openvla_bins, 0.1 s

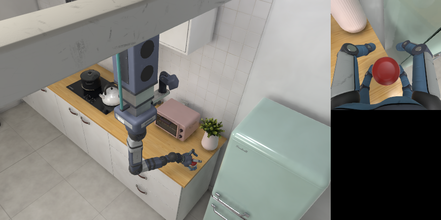R 230 390 1952, 72 24 65, -12 97 -23, 74, tips 0 -42 147, 42 0 147, 2 48 147, -47 -2 147. Base. Camera 1680, 6 -75 -66

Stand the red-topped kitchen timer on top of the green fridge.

129 119 120 128 129 128 101 128 128 128 128 128 128 128 127 128 129 128 128 128 128 128
